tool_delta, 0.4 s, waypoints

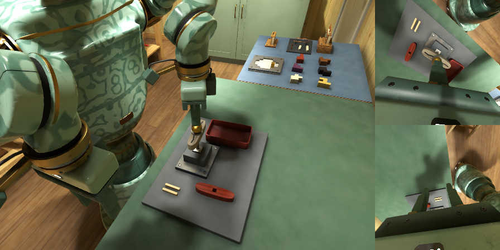R -160 323 182, 0 100 0, -91 0 41, 44. L -3 350 402, 1 100 0, 2 0 100, 0. Base. Camera 1368, -4 67 74, 100 6 0

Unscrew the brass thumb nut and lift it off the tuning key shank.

R500500500 L500499505500500546536
